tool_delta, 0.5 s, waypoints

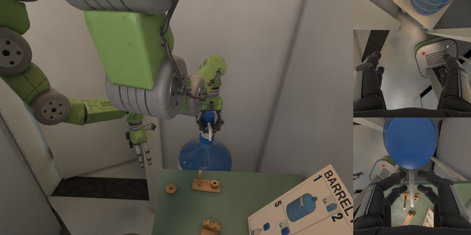R 128 506 708, 0 100 -9, 100 -1 -7, 22, tips 18 -19 146, 18 19 147, -18 19 147, -18 -19 146. L -180 660 725, 0 100 0, 47 0 -88, 126, tips 18 74 147, 18 -74 147, -18 -74 147, -18 74 147. Base. Camera 636, -1 54 84, 100 1 0

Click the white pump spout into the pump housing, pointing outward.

R498500501500506501501t500499500i500500499m500500499r500500500 L501499501500500500500 B500500500
